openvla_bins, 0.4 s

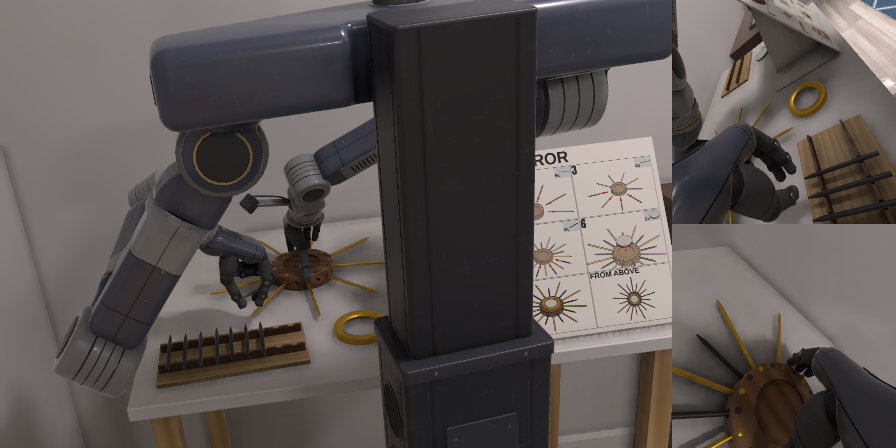R -70 74 1463, 8 91 40, -21 -37 90, 96, tips 15 -22 118, 21 113 120, 4 114 121, -12 114 118, -28 106 101. L -144 125 1264, 9 91 41, -93 22 -30, 11, tips 15 -34 124, 24 -60 126, 6 -59 125, -9 -40 66, -21 -39 59. Base. Camera 1479, -9 -91 -40

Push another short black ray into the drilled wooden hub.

128 128 128 128 130 129 255 128 128 127 128 126 128 128 129 127 128 125 129 128 127 128 142 145 97 132 162 143 28 128 128 128 128 128 128 128 128 128 128 128 128 128 128 128 128 128 128
